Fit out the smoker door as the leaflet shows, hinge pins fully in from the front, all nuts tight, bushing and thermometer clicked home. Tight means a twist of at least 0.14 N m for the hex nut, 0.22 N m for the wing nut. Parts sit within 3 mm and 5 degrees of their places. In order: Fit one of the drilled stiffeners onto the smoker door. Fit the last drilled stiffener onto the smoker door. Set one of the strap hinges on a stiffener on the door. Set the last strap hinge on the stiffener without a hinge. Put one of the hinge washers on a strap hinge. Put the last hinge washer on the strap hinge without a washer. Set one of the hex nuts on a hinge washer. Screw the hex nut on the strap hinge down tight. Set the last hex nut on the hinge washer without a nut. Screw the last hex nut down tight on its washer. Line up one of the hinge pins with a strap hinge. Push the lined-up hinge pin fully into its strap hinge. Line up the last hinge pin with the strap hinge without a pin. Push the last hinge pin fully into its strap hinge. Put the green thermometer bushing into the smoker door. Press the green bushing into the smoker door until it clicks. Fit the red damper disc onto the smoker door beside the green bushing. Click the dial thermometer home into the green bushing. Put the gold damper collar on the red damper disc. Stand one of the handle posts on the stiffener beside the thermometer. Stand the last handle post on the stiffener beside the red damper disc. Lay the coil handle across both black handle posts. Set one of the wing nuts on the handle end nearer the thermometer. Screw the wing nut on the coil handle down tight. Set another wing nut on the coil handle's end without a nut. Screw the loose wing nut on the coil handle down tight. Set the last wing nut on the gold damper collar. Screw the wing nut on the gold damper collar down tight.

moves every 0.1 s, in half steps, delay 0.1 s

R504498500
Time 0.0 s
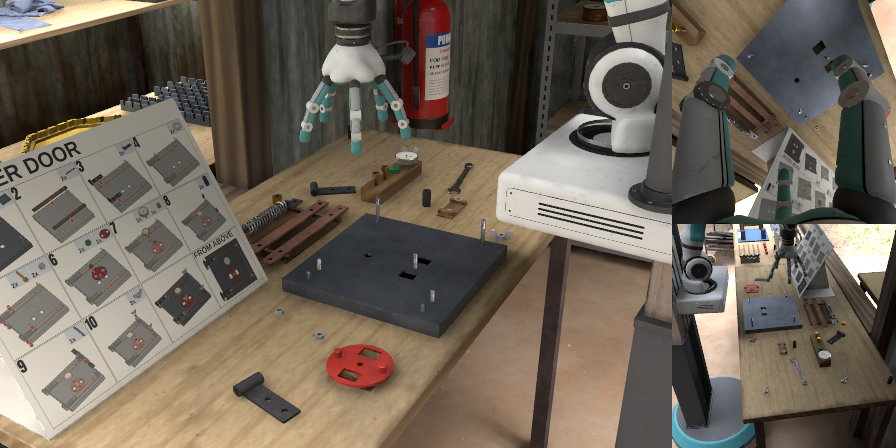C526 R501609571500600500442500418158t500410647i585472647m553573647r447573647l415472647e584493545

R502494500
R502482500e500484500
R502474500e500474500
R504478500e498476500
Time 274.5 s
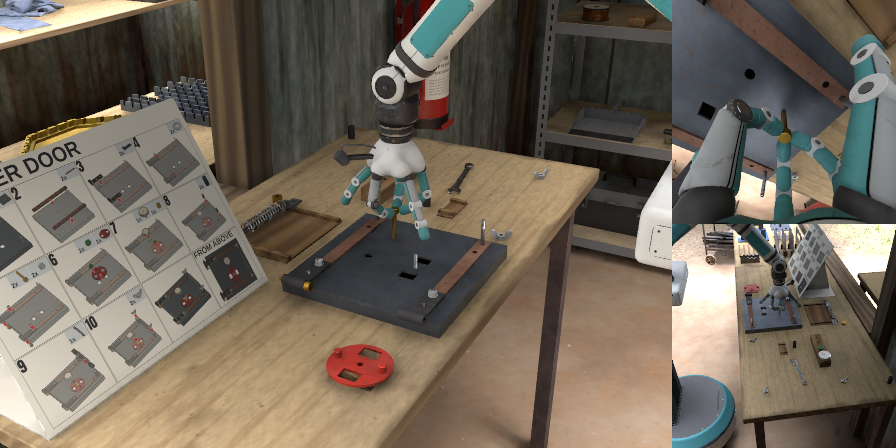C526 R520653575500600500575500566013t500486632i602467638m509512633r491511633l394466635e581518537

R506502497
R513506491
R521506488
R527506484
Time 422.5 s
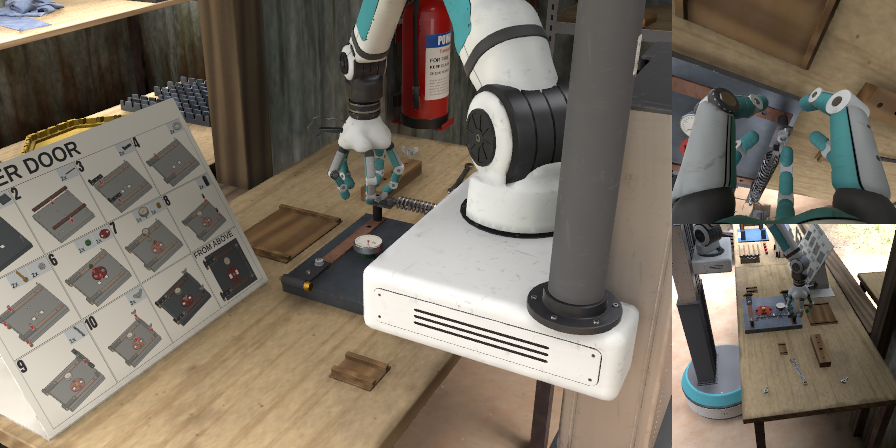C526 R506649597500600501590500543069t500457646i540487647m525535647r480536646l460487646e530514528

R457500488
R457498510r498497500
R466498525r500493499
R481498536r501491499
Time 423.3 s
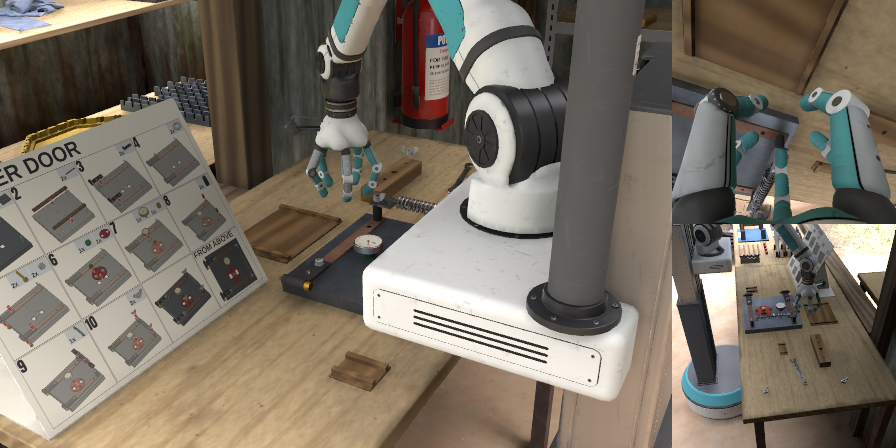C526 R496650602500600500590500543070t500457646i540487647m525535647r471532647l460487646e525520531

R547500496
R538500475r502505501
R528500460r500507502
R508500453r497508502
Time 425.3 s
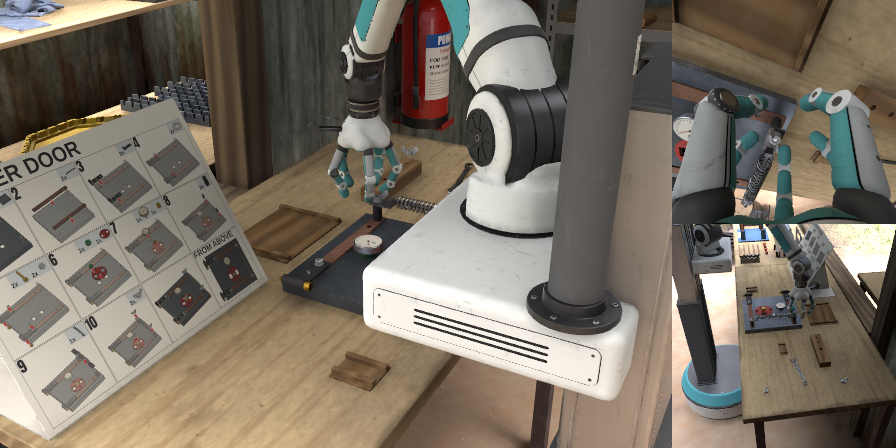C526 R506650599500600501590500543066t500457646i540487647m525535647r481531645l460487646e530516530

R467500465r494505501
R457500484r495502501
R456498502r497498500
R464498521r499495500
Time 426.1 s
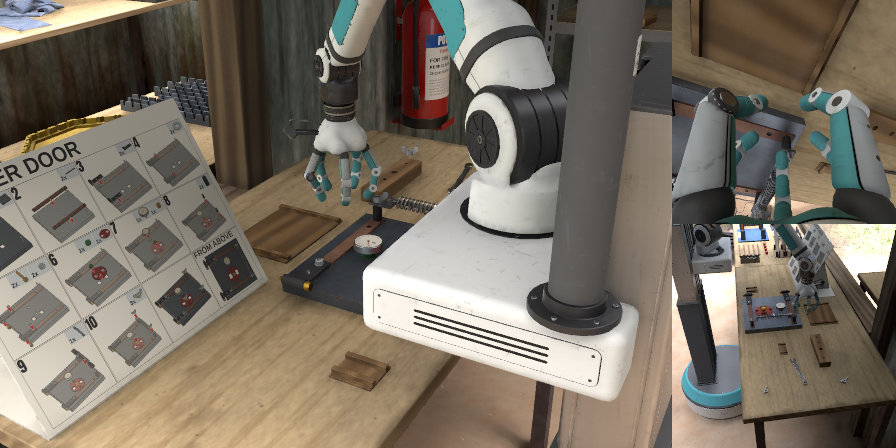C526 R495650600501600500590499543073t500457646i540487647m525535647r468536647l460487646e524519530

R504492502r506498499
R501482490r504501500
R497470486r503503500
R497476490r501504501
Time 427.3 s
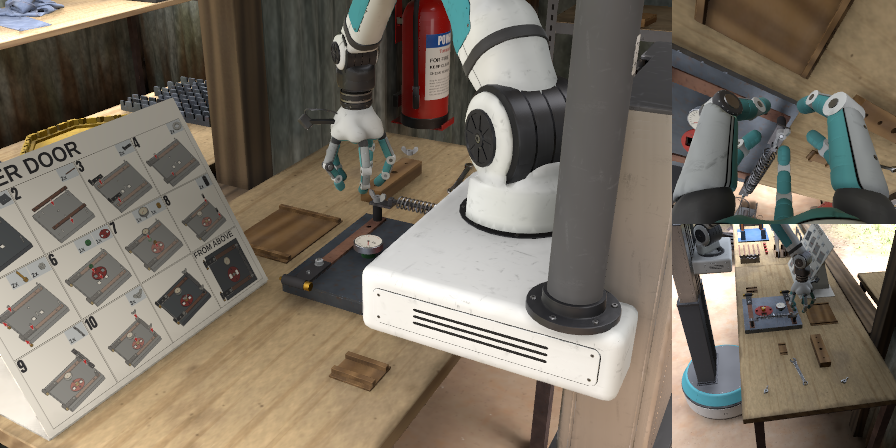C526 R505644598500600501584500554058t500463646i535489647m522530647r478530647l465488646e529513527

R533500487498486500500t500502499i496501499m497496499r502497499l504501499
R519506492498492500500t500506498i491503497m494492497r505493497l508503497
R510504495t500502500i498500500m499498500r501499500l501501500
Ri498500501m499498501r501498501l502501501
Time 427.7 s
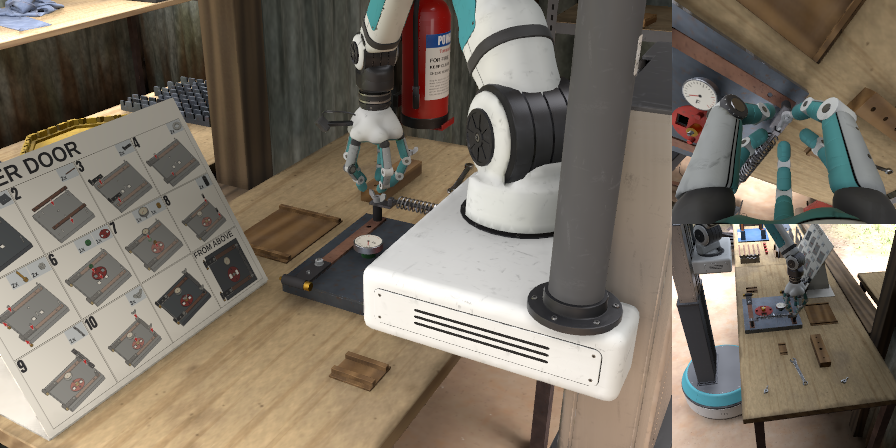C526 R511645595500600500579500562040t500471645i526492645m516522645r484522645l473491645e533511525

Rt500498501i501499501m501501501r499501501l498499501
Rt500503499i494502498m496495498r503495498l505501498
Rt500499500i500501500m500499500r500501500l499500500
Rt500503499i496502499m497496499r502497499l504501499
Rt500505498i494502497m496494497r504495497l507502497
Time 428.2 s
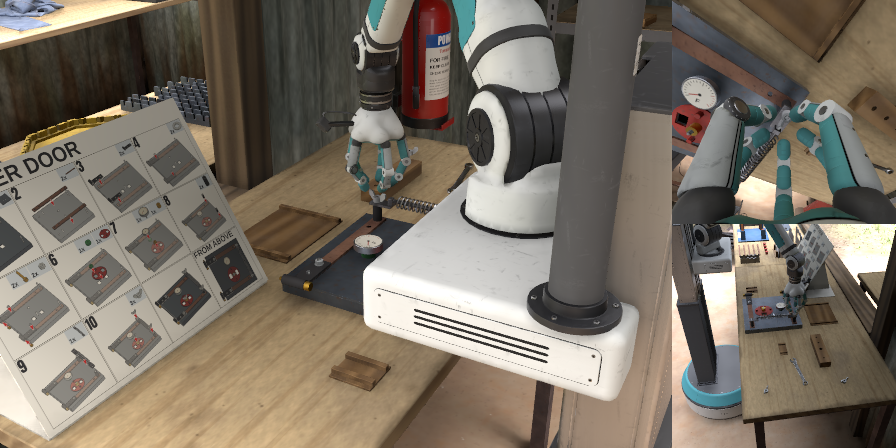C526 R511645595500600500579500561035t500473646i523492645m514520645r485520645l475492645e533511525

Rt500508497i490503496m494492495r506491496l510503496
Rt500498502i504498502m503504502r498503502l497499502
Rt500496502
hold
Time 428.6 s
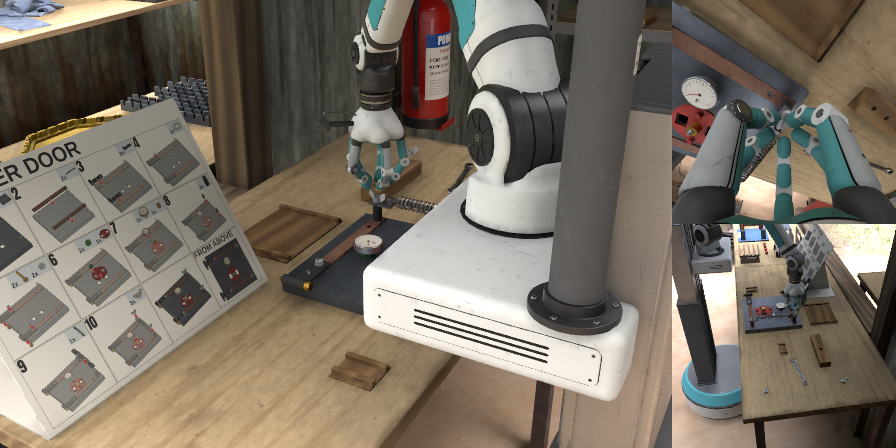C526 R511645595500600500579500561023t500478644i518494643m511514643r489515643l481494643e533511525

Ri504499501m502503501
hold
R500500498500498500500t500501501i498501500m499498500r501499500l501501500
R500502498502490500500t500504501i495502500m497496500r503496500l504502500
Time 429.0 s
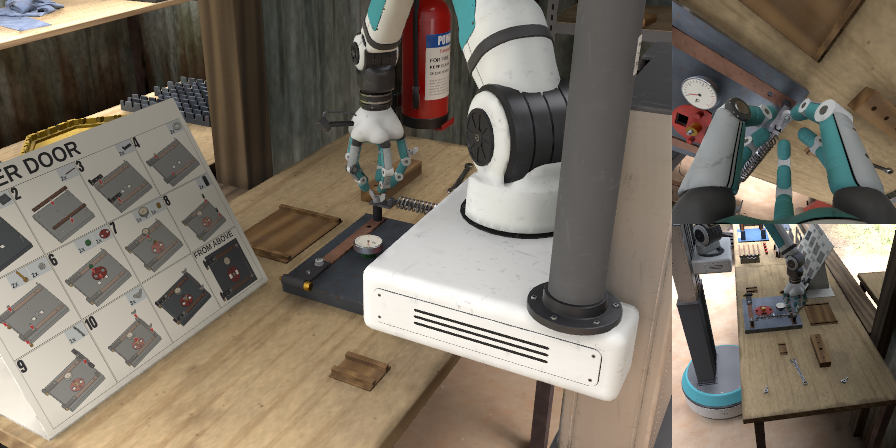C526 R511645595500600500579500562037t500473646i526492647m516521647r484522647l474491647e533511525

R500504498502484500500l505502500
R502506498500480500500t500506500i495502500m497496500r503496500l505501500
R502508496500480500500t500503500i498501500m499499500l503501500
R502510498t500511495i486504493m491488493r509488493l514504493
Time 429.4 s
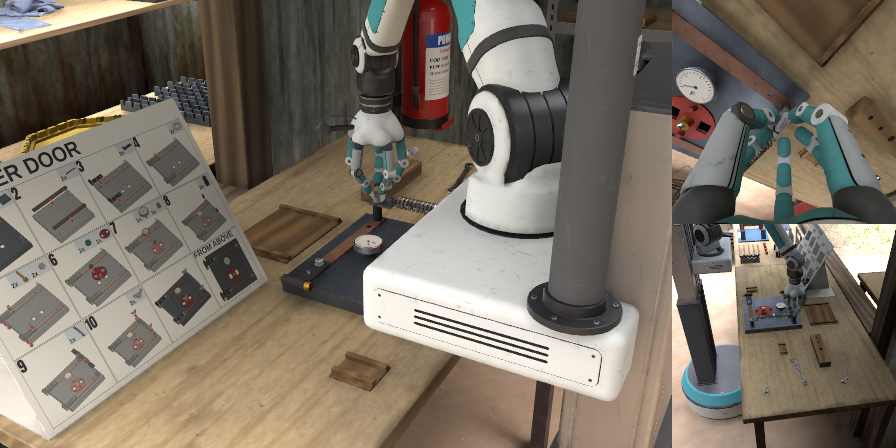C526 R511646595500600500571500571027t500478647i520494647m513517647r487518647l479493647e533511526

R502514498500496500500t500502500i498500500m499499500r501499500l501500500
R502516498t500506497i492502496m495493496r505493496l508502496
R500512498t500512493i484505490m490486490r510486490l516505490
R500508498t500497501i504499502m502503502r498503502l497499502
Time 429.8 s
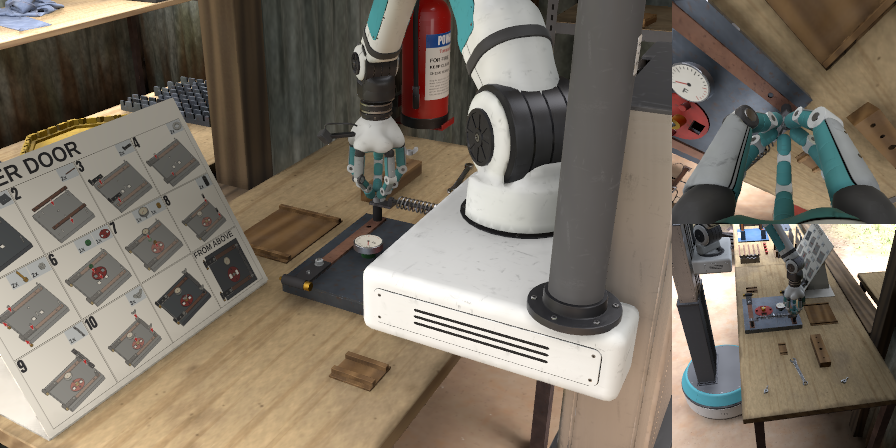C526 R512650595500600500568500573013t500485645i513495644m508511644r492512644l486495644e532513527

R500504496500504500500r495505504
R498504496500516500500t500493504r495506505
R500502498500528500500m505505503r495504503l493499504
R500498500500534500500r498502501l497500501
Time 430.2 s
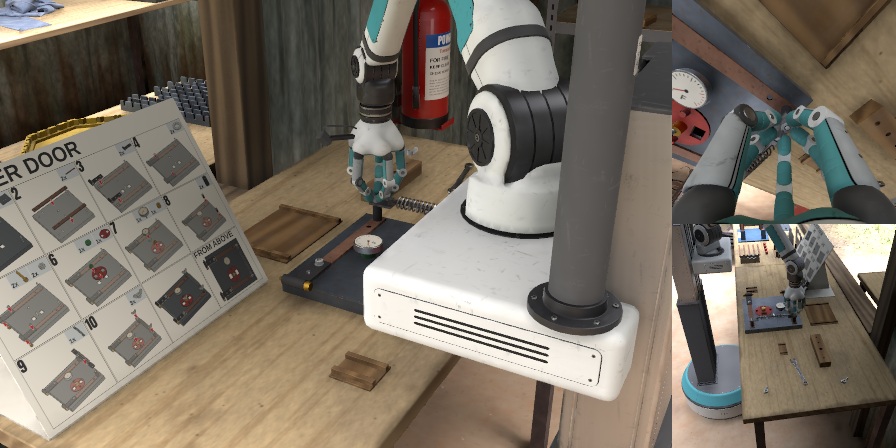C526 R511651595500600500574500568021t500481646i517494646m510514646r489516647l483494646e532514528

R500498498500536500500m501501500r500500499l499500500
R500498498500536500500r501499499
R500498498502536500500r500498499
R500498500502536500500r500497499
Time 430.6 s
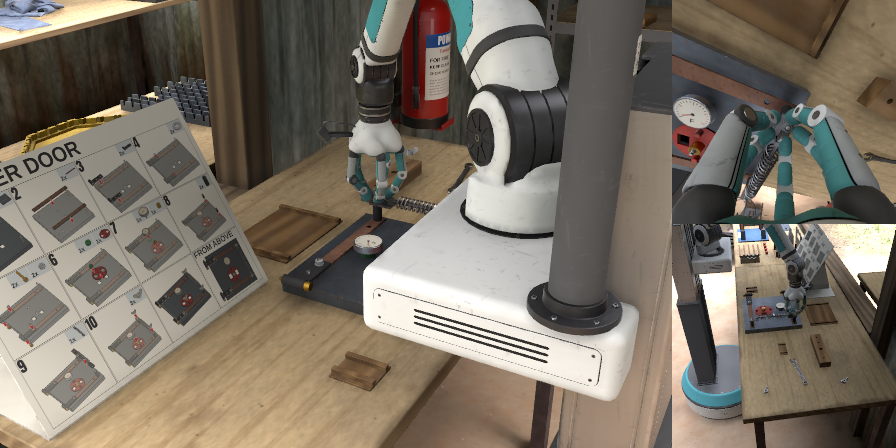C526 R511651595500600500589500546024t500481647i517492646m512516646r489518647l482494646e532514528

R500498500500536500500i502503501r499496499
R500498500500536500500
R500498500500536502500i502504501r499495499
R500498498500536502500i502505500
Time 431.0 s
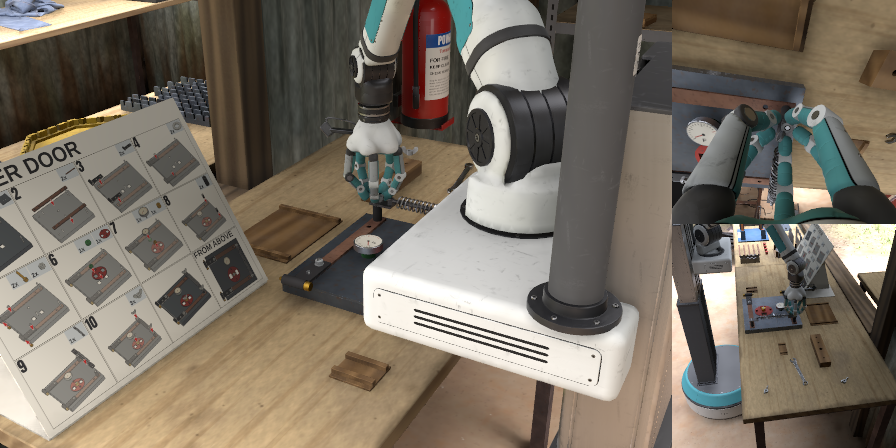C526 R511651596500600500598499520024t500481647i517492647m512516646r489518647l482494646e532514528

R500498498500536500500
R500498500500536500500i503505500r499494498
R500500500500536500500i503506500
R502498500502536500500r498493498
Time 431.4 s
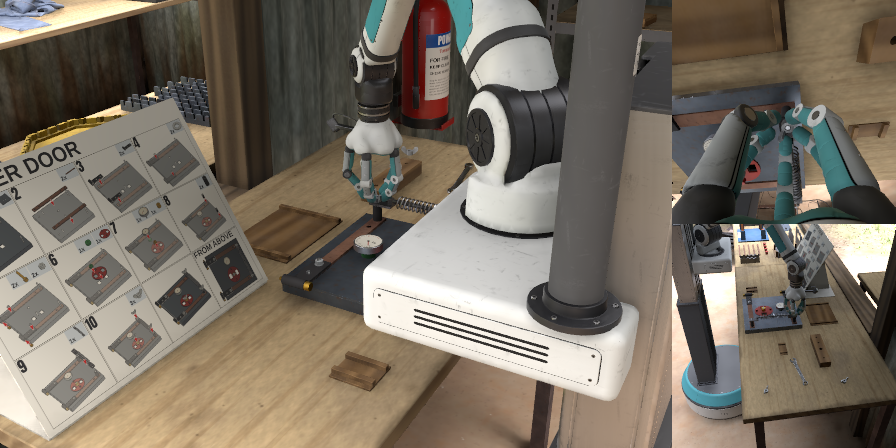C526 R511651596500600500600500493024t500481647i517492647m512516646r489518647l482494646e532514529

R500498500502532500500i503506500
R500498498500520500500r499493498
hold
R502498498500502500500r499493497
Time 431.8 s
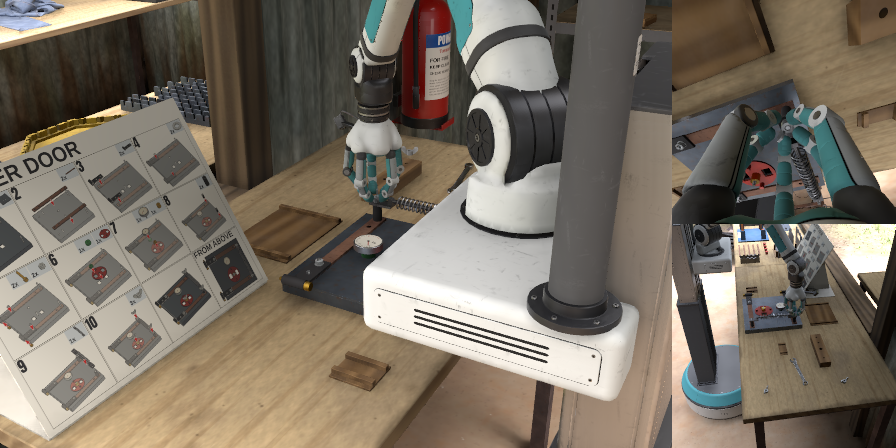C526 R511651596500600500597500475023t500481647i518493647m512516646r489517647l482494646e532514529

Ri502506500
Rr499493497
R500498498500512500500
R500498498500528500500r499492498
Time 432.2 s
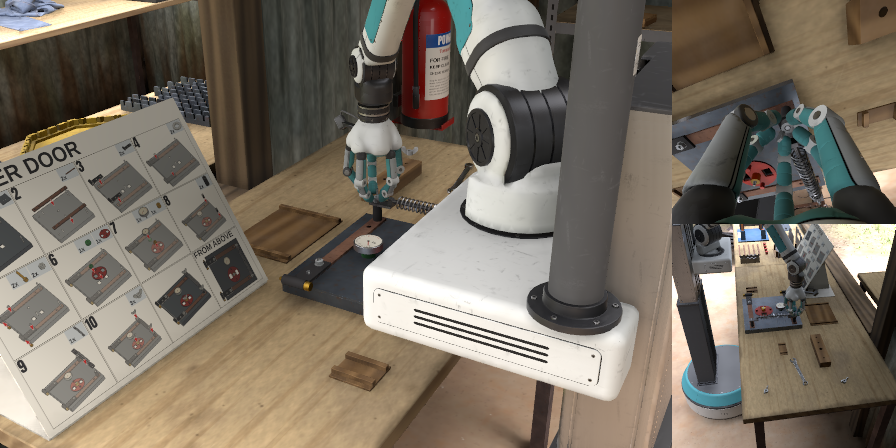C526 R511651596500600500597500474023t500481647i518493647m512516646r489517647l482494646e532514529

R502498500500536500500
R502498500500536500500i502507500
R502498500500536502500r498492497
R502498500500538502500
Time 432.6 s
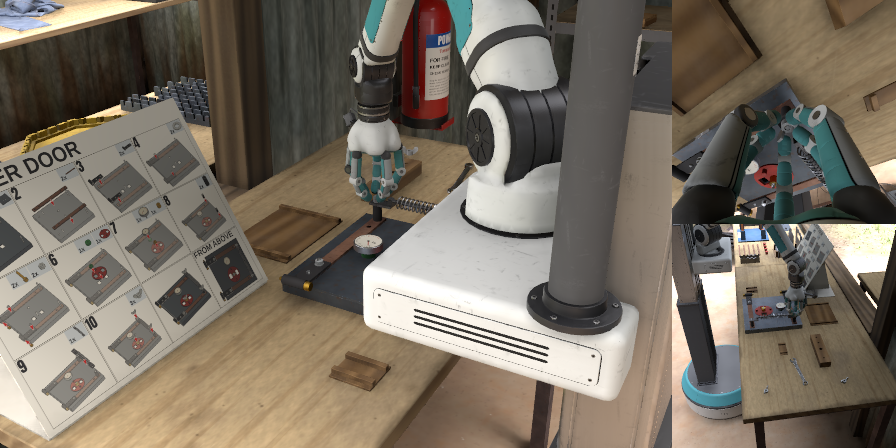C526 R511651597500600500587500451023t500481647i518493647m512516646r489517647l482494646e532514529

R502498500500538500500i503508500r498491497
R500498498500536500500
R500498498500526500500i504509500
Ri504510500r498489497
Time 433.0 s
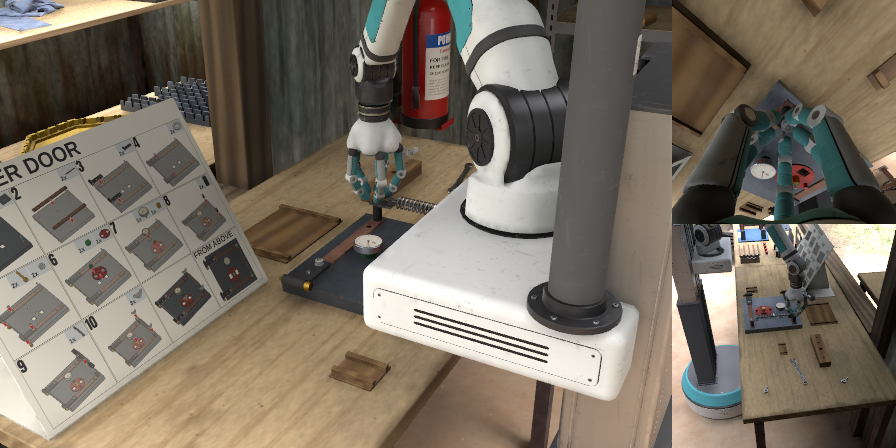C526 R511651597500600500571500430024t500481647i518492647m512516646r489518647l482494646e532515529

Rr498489496
Ri504511500r497488496
hold
R502498498502512500500i505512500r497488496
R502498498502528500500i505512499
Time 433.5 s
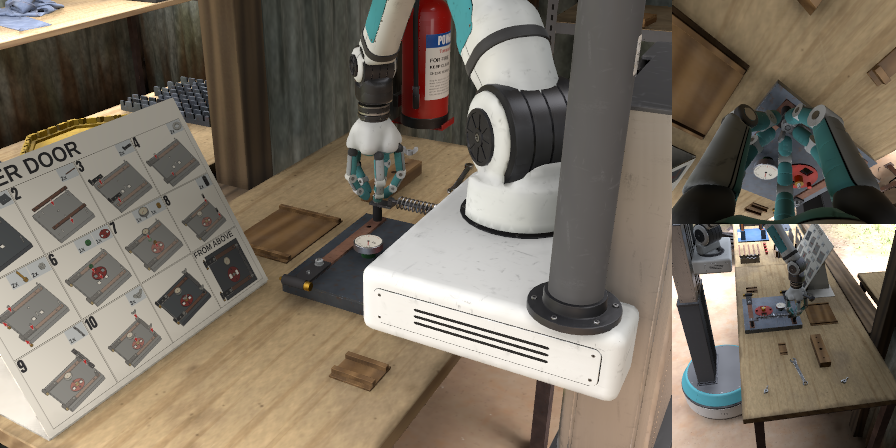C526 R511651597500600500570500429023t500481647i518492647m512516646r489518647l482494646e532515529

R502498498500536500500r497487495
R502498498500538500500i505513499
R502498498500528500500i505514499r496486495
R502496498500514500500
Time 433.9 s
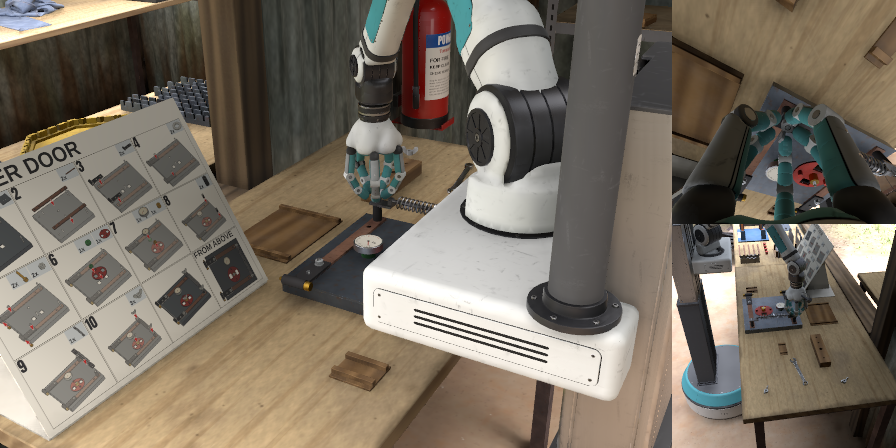C526 R511651597500600500553500415023t500481647i518491646m512516646r490518647l482494646e532515529

Ri505515499
Rr496485495
Rt500499499i507516499m500501500r495485495l499500500
R500496496500492500500i508516499m501501500r494486495l498499500
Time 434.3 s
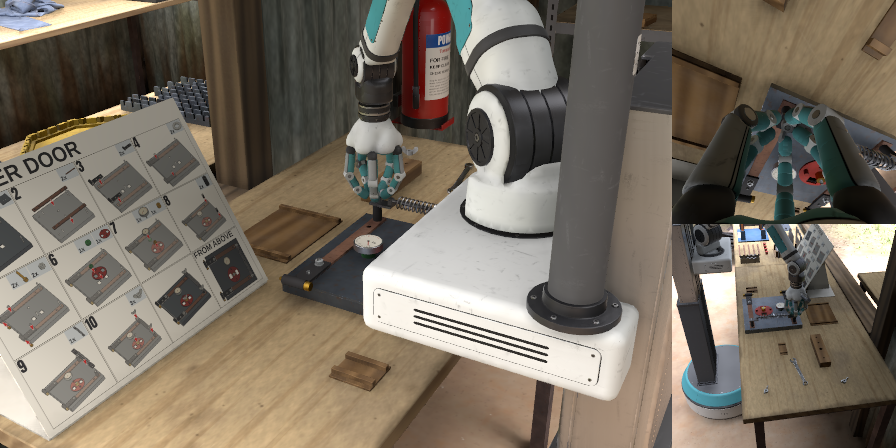C526 R511651597500600500548500412023t500481647i518492646m512516646r490518647l482494646e532515529

R500496496500478500500t500498500
R500496496500468500500i508516499r494486495
R500496496500466500500i508515500
R500496496500468500500r495488496
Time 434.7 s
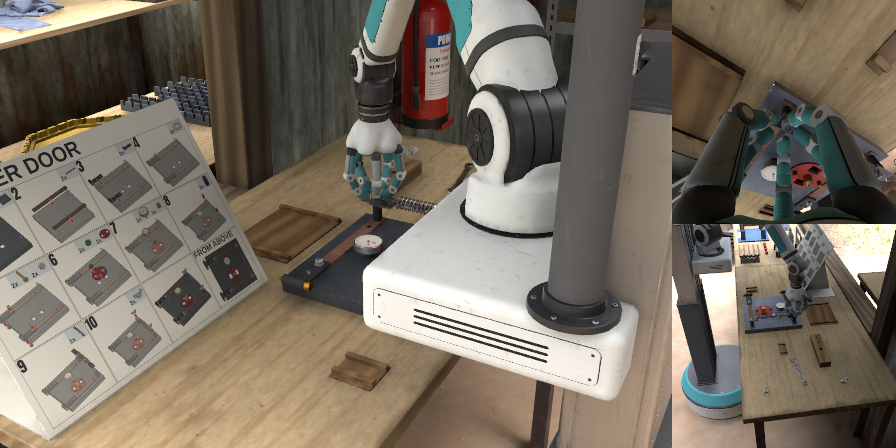C526 R511651597500600500564500423025t500479646i520495646m512517646r488515646l480493646e532515529

R502496496500468500500r495489496
R502490496500478500500
R502484498r497492497
R502480498r497492497
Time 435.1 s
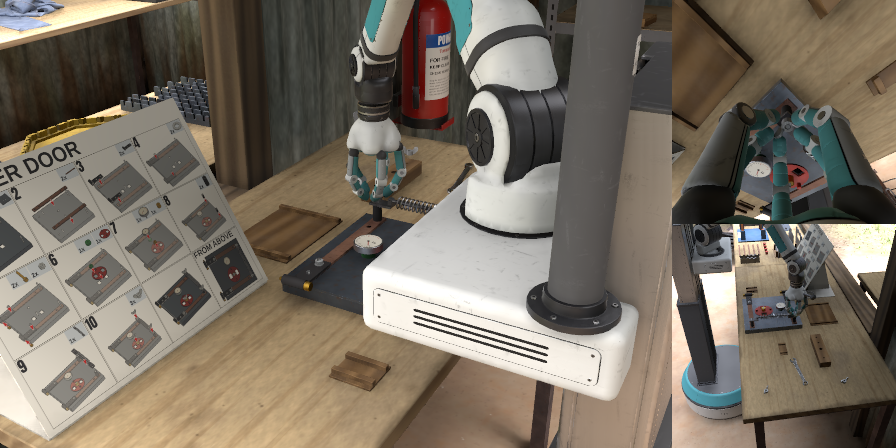C526 R511650597500600500578500438026t500479647i524498647m512517646r483512646l480493646e532514529

R502478498i502510498r499493497
R500476496500500500500i497499499r502500500
R500472498i495491500r504507502
R500478498i495490501r504508503
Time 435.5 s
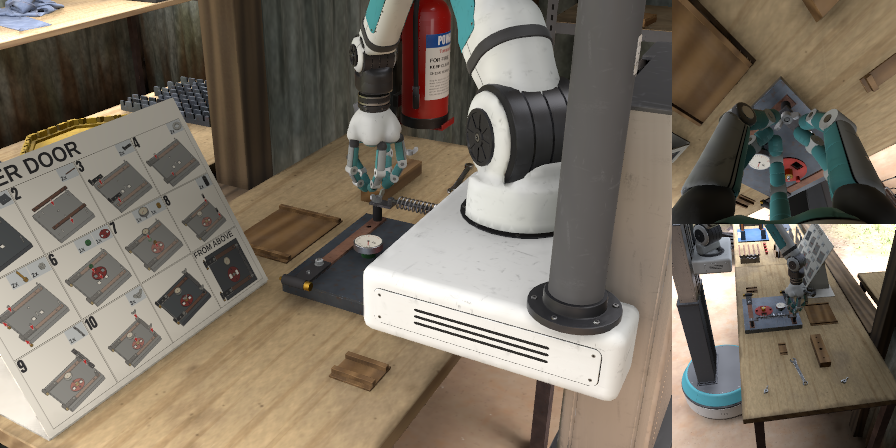C526 R511645597500600500578500437025t500479647i526506646m512517646r482507644l480493646e533512527

Ri496492500r505508502
R500496498i497494500
Rr502503501
hold
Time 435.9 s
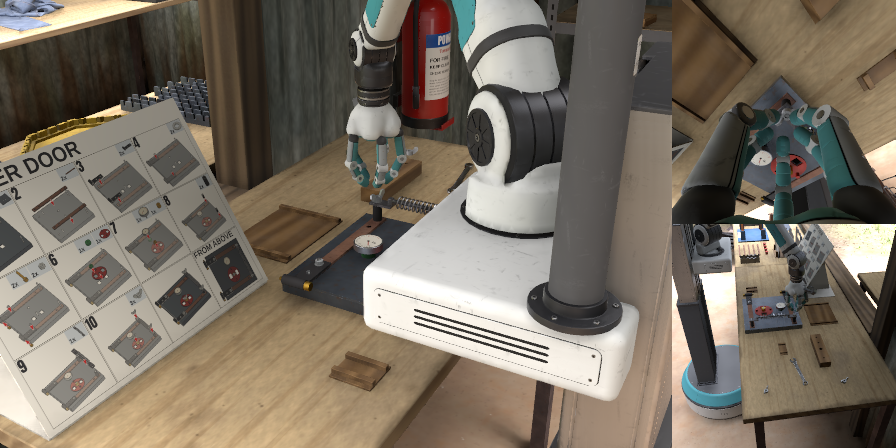C526 R511643597500600500578500437025t500479647i521495646m512517646r488516646l479493646e533511525

B499499500
B498495500
B497488500
B496482500
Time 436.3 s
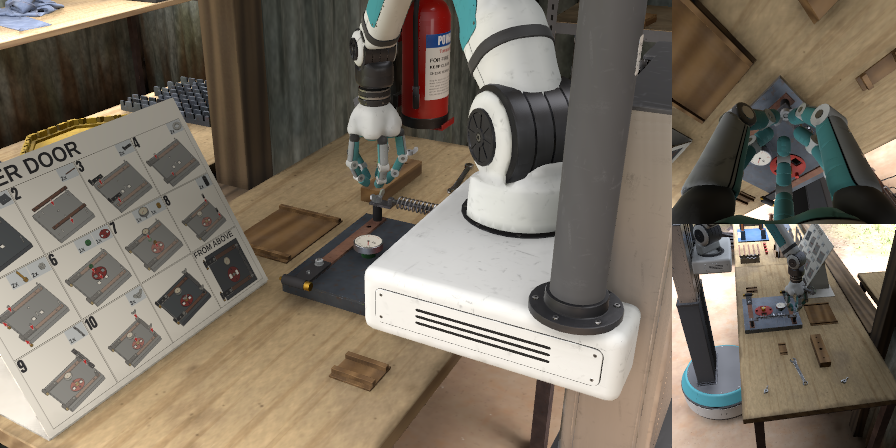C526 R511643597500600500578500437026t500479647i520494646m512517646r488517647l479493646e534511526

B495477500
B494472500
B492466501
B491462501
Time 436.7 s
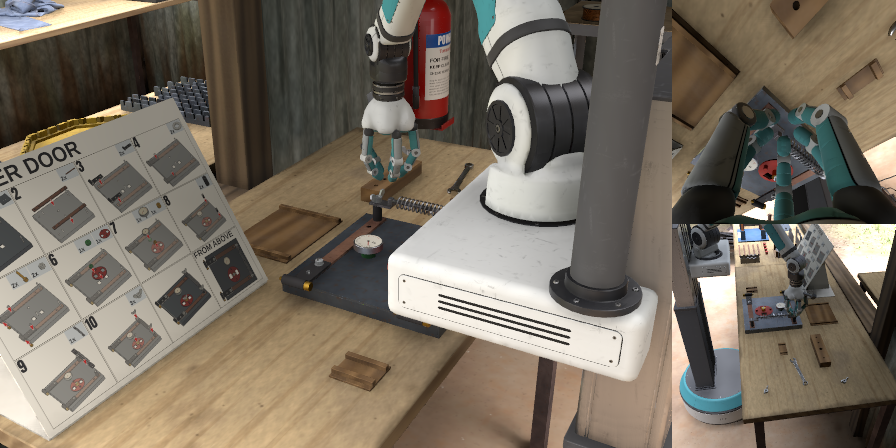C526 R519643605500600500578500437026t500479647i520494646m512517646r488517647l479493646e540511533

B490458500
B489454500
B488450500
B488447500
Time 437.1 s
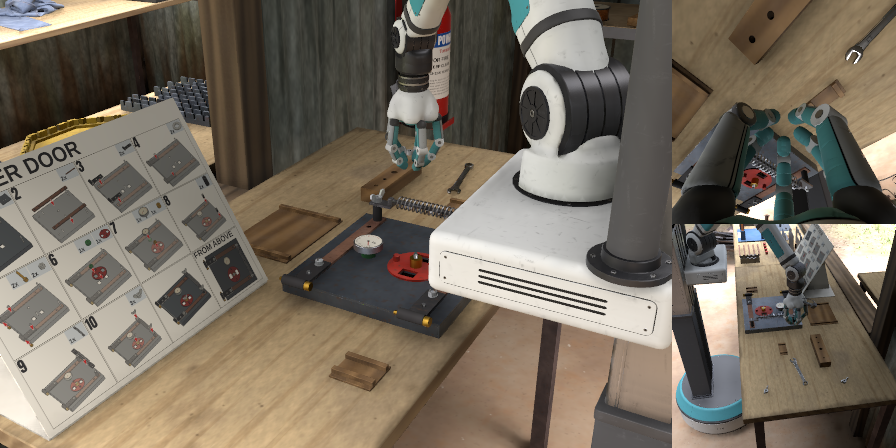C526 R533643619500600500578500438026t500479647i520494646m512517646r488517647l479493646e553511546

B487444500
B487442501
B486440501
B486439501
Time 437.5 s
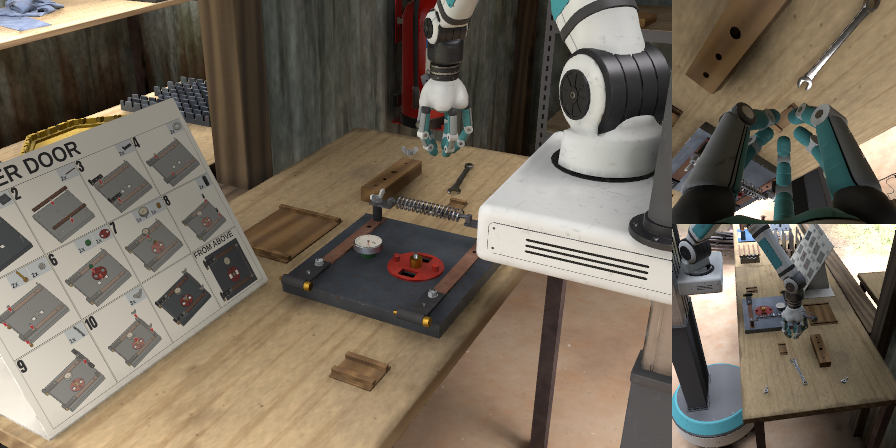C526 R550643638500600500578500438026t500479647i520494646m512517646r488517647l479493646e570511564

B486439500
B486439500
B486439500
B486440501
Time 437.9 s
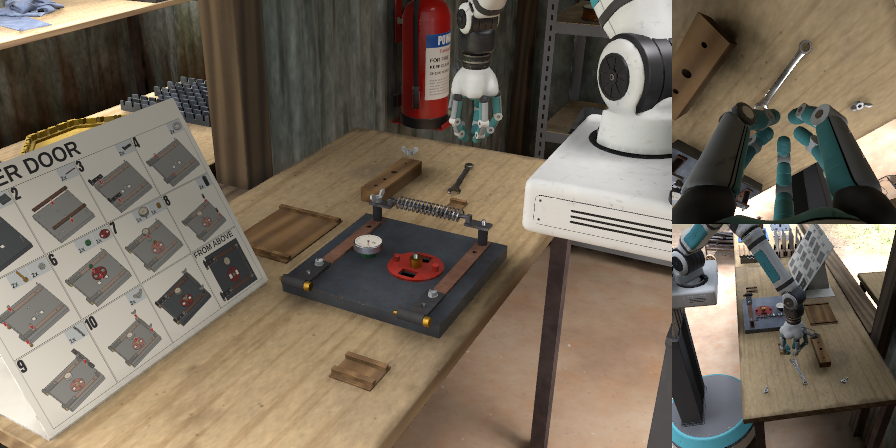C526 R569643658500600500578500438026t500479647i520494646m512517646r488517647l479493646e589511584

B486442501
B486444500
B487446500
B488449500
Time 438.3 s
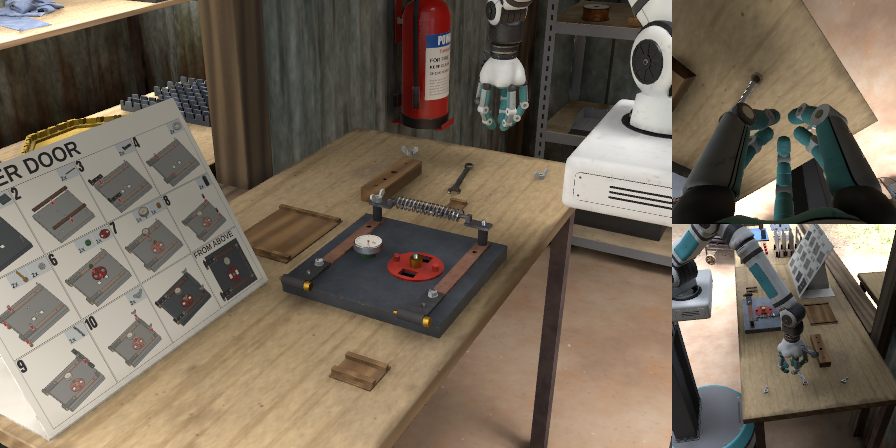C526 R587643676500600500578500438026t500479647i520494646m512517646r488517647l479493646e607511603

B489452501
B490456500
B491460500
B492465500
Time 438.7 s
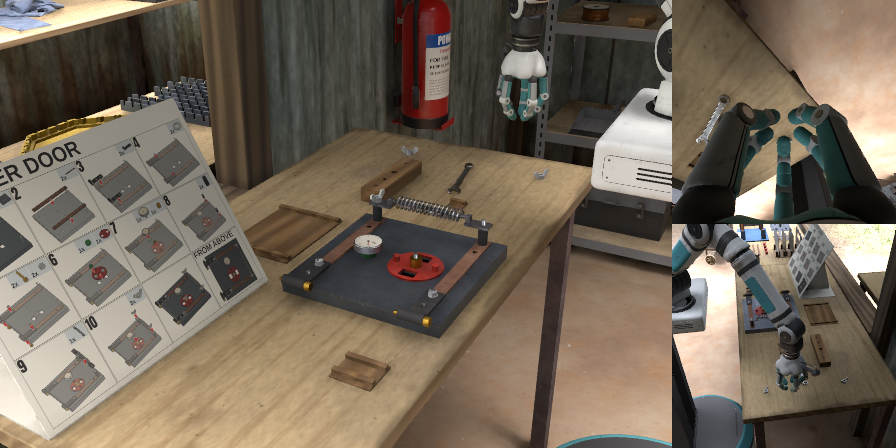C526 R601643691500600500578500438026t500479647i520494646m512517646r488517647l479493646e622511618

B493470501
B494475500
B495480500
B497486500
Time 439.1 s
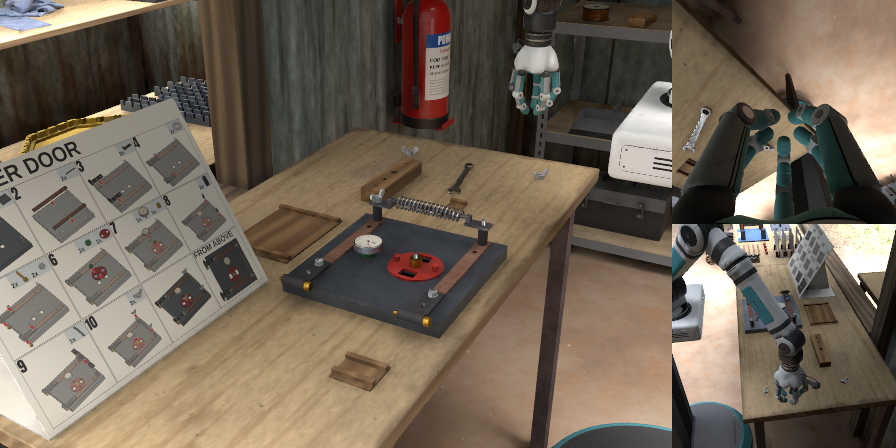C526 R610643701500600500578500438026t500479647i520494646m512517646r488517647l479493646e631511628

B498492500
hold
hold
hold
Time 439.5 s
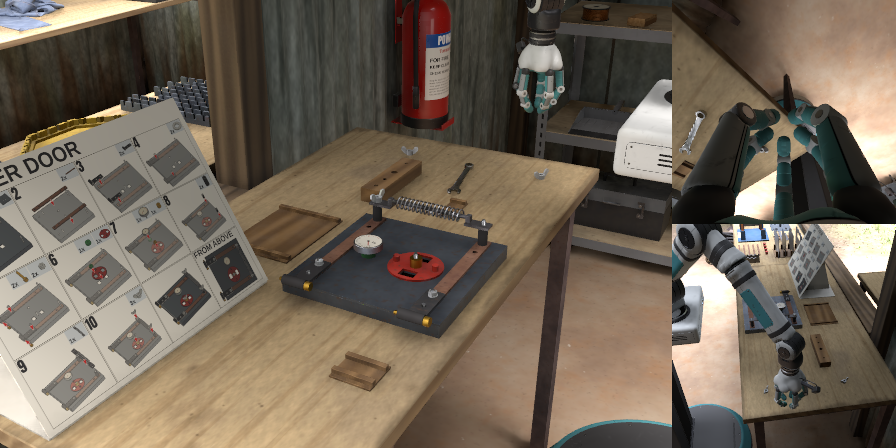C526 R612643703500600500578500438026t500479647i520494646m512517646r488517647l479493646e635511631

hold
R494500497500494500500m500501500r500501500
R458506498500466500500t500496500i504498500m502504500r498504500l497499500
R418516497500434500500t500493500i507497500m504506500r496506500l493498500
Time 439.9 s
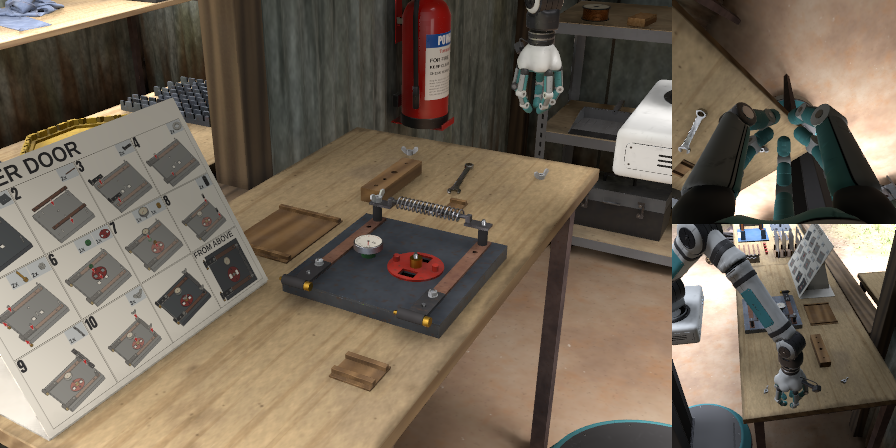C526 R610643702500600500581500442026t500479647i520494646m512517646r488517647l479493646e634511631

R396522497500418500500t500490500i510497500m506508500r494508500l490497500
R394522497500416500500
R398520495500418502500
R400520495500418502500i502499500
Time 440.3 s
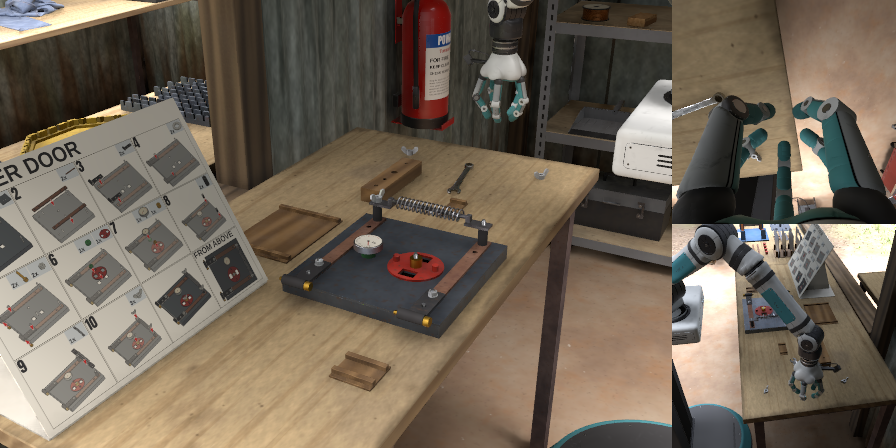C526 R588648702501600500600499498045t500469647i529491646m518524646r482525647l471490646e624517634

R398520497500418502500
R396522497500416500500
R396522497500416500500
R398520497500418502500
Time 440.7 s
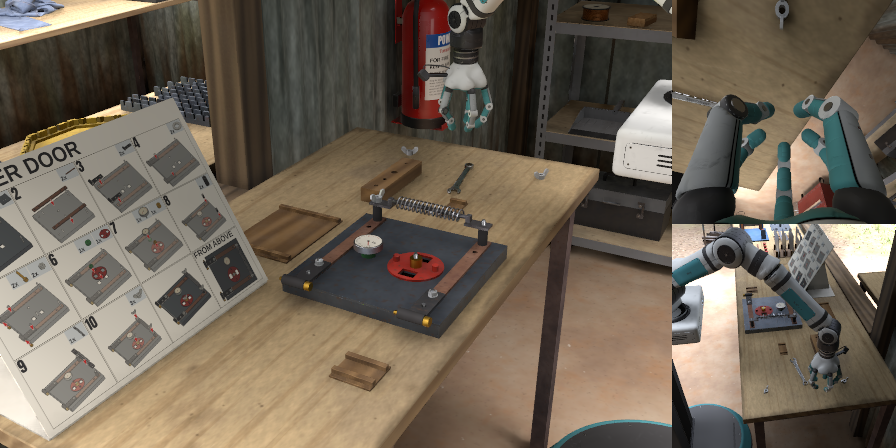C526 R565653702501600500582499557047t500468647i530490646m518525646r482526647l469490646e612527635

R400520497500420502500
R406520498500422502500
R420516497500434502500
R438512497502450502500
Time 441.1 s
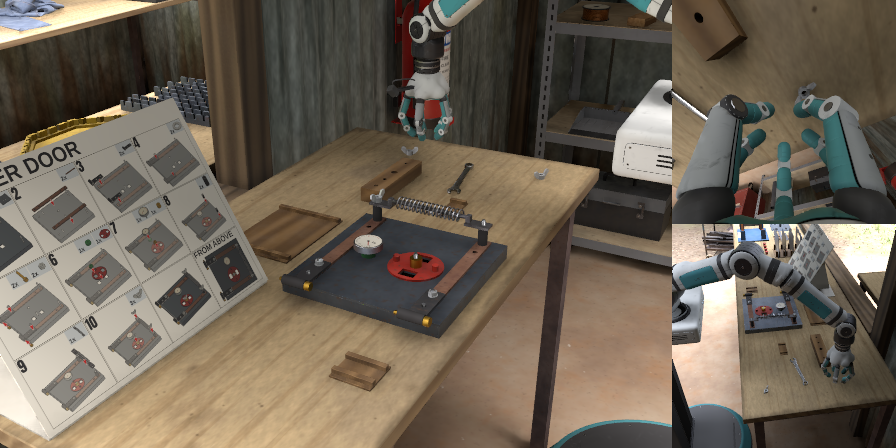C526 R544658701501600499536500593047t500468647i531490646m518525646r482526647l469490646e601540635

R462512499502466502500
R478512498500480502500
R492508499
R500502500500498500500
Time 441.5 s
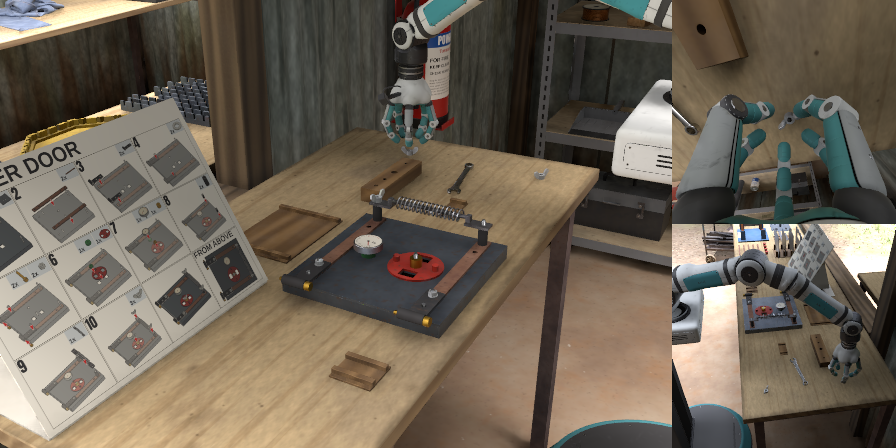C526 R536661701500600500514500599047t500468647i531490646m518526646r482526647l469490646e596548635

R502498500
hold
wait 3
R504496500
hold
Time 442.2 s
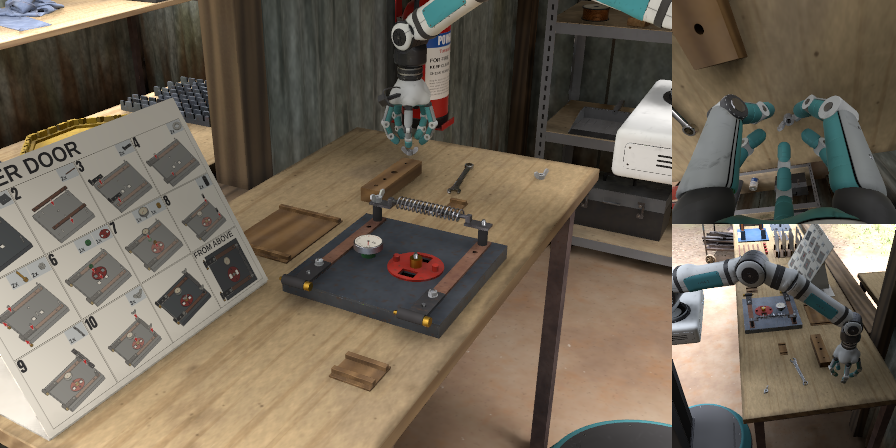C526 R536661701500600500514500599047t500468647i531490646m518526646r482526647l469490646e596549635

hold
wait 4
R502516504t500504500i497501500m498498500r502496500l503501500
R501532508t500505500i496501500m497496500r503495500l504502500
R501534506t500505500i496501500
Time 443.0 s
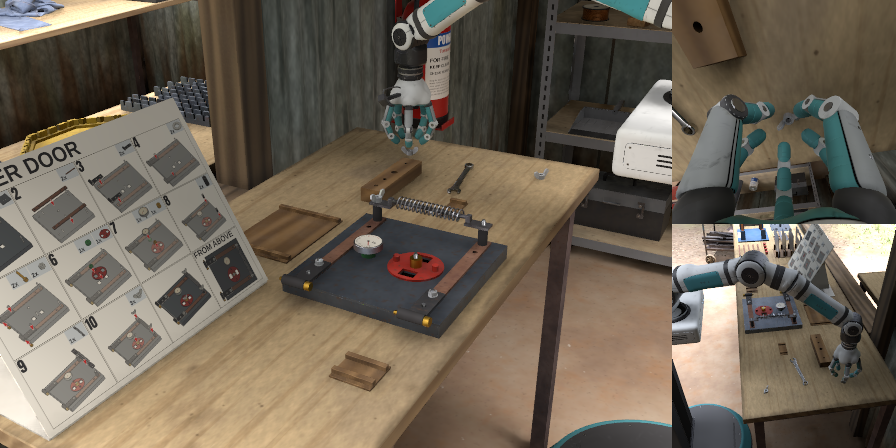C526 R536662702500600500514500599046t500469647i530490646m518525646r482525647l470490646e596550636

R502524502t500501500i498501500m499499500r501499499l502501500
R502518498t500504498i495502498m497496498r504495497l505501498
R502512498t500501500i499500500m500499500r501500500l501500500
R502506498t500502499i498501499m499498499r502498499l502501499
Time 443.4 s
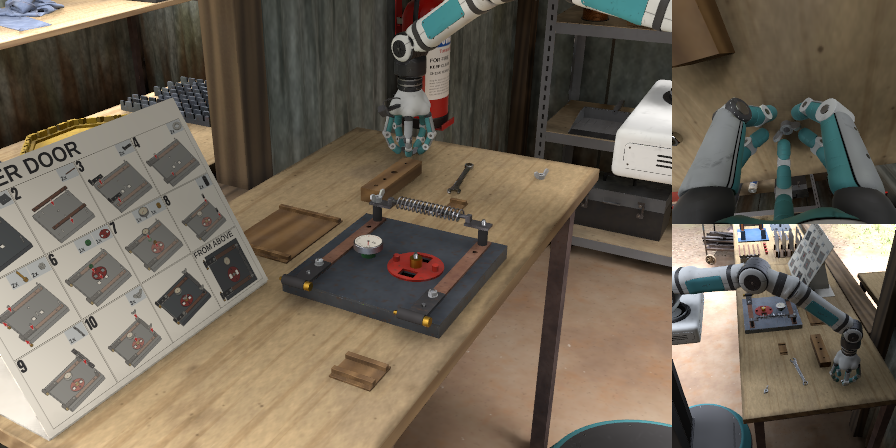C526 R536669703500600500514500599037t500473646i526492646m516522646r485521646l474492646e595555637

Rt500505498i492502497m495494497r504494497l508502497
Rt500511495i485505493m491488493r509487493l515505493
Rt500511495i485505492m491487492r509487492l515505492
Rt500495503i506498504m504505504r496505504l494498504
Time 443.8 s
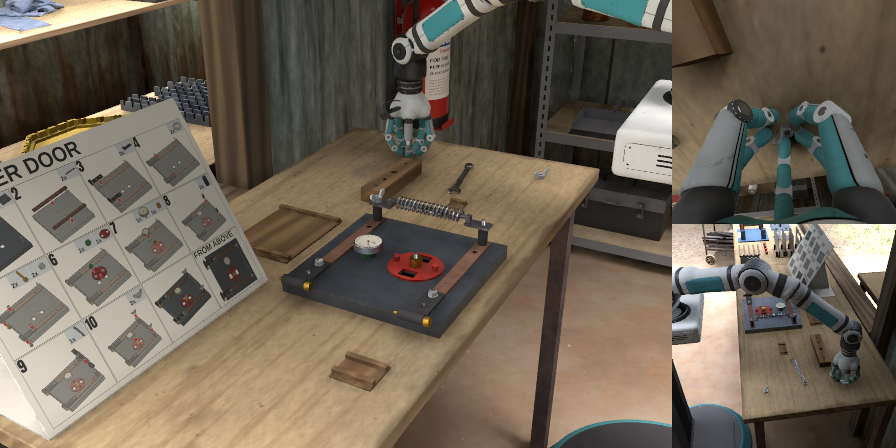C526 R536670703500600500514500599023t500479644i519494643m511516643r489515643l481494643e595556637

Rt500494505i508498506r494508505l492498506
Rt500496505i506499506r494508505l494500506
Rt500502501i499501502m503504502l501501502
Rt500505500i496502500l504502500
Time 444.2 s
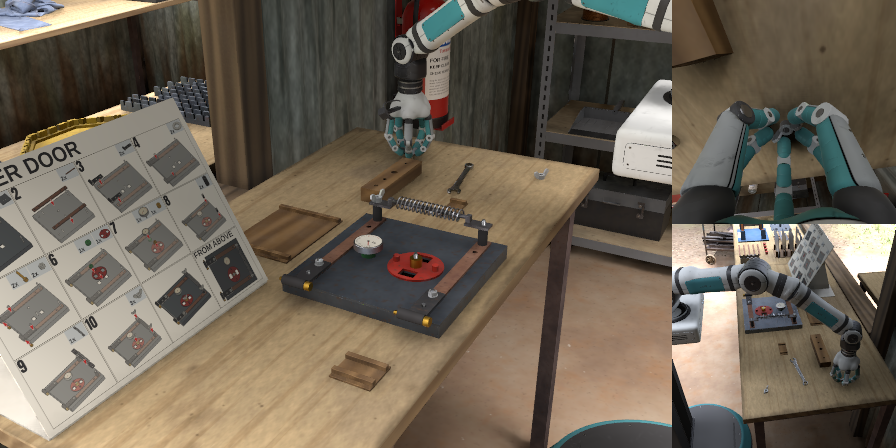C526 R536670703500600500514500599030t500478647i521493646m514519646r487518646l479493646e595556637

Rt500506500i495502500l505502500
Rt500505500i495502500l505502500
Rt500505500i495502500l505502500
Rt500505500i495502500l506502500
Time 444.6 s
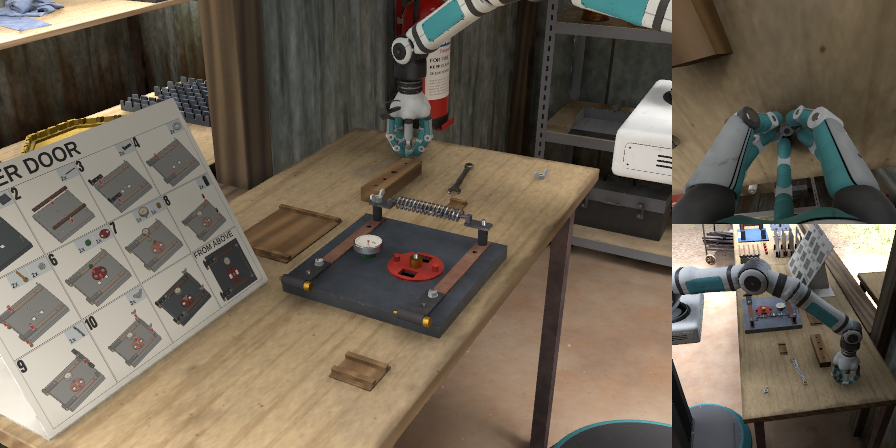C526 R536670703500600500514500599027t500484647i516495647m515521647r486520647l483495647e595556637

Rt500505500i494502500l506502500
Rt500505500i494502500l506502500
Rt500506500i494502499l506502499
Rt500506499i492502501l508502501
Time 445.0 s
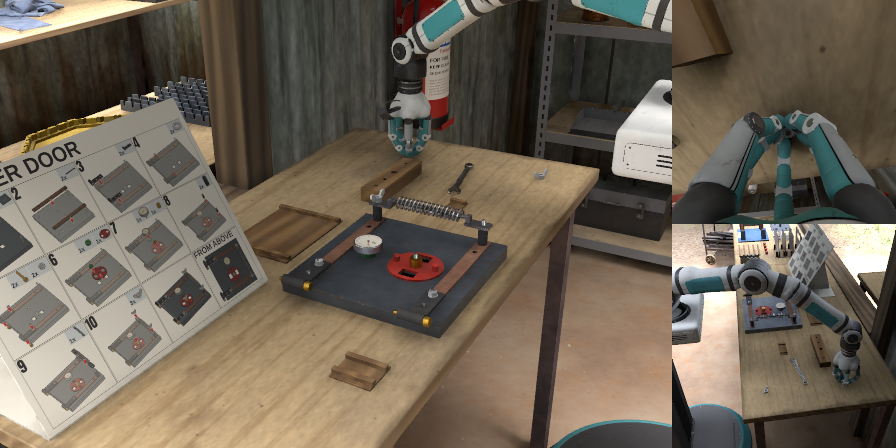C526 R536670703500600500514500599024t500489647i511497648m515521647r486520647l489497648e595556637

Rt500503498i492501500m498497499r502497499l508501500
Rt500505497i492501495m496495498r503495498l508501495
Rt500505496
Rr503496498
